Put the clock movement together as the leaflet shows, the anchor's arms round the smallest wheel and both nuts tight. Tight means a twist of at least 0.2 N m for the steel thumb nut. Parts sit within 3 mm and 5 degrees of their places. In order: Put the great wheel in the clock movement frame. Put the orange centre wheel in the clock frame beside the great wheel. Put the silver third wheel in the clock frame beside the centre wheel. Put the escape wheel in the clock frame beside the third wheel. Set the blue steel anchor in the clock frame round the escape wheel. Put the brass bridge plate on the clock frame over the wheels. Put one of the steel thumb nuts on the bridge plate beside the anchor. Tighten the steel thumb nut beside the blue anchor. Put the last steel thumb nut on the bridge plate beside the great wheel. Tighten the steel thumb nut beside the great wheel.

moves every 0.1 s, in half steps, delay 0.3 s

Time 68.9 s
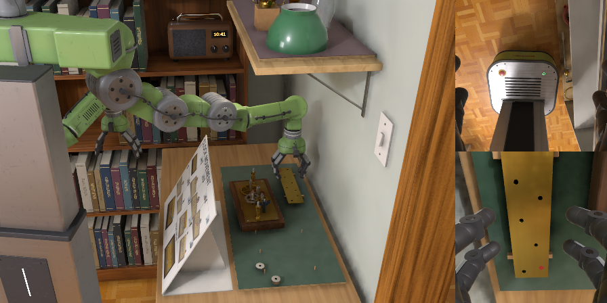C531 R555737611500600500400500490065t519460647i518540647m482540646r482459646e491658569 L401725627500600500599500489126t518574647i518426647m482426647r482574647e356689571

hold
hold
L498500497
hold
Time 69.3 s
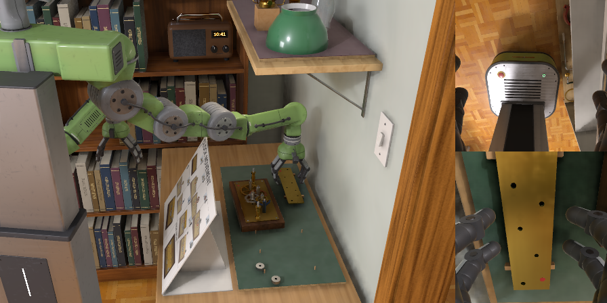C531 R555741611500600500400500490065t519460647i518540647m482540646r482459646e491664569 L401728627500600500599500489126t518574647i518426647m482426647r482574647e356693571

R496498498
R498502497
R499508496
R498514494
R498518494
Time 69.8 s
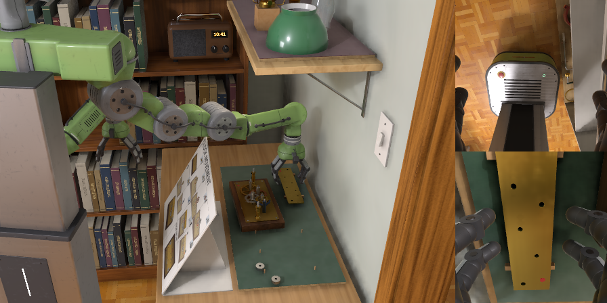C531 R555741611500600500400500490065t519460647i518540647m482540646r482459646e491664569 L401728627500600500599500489126t518574647i518426647m482426647r482574647e356693571

R499514496
R498510497
R496506498
R495502496
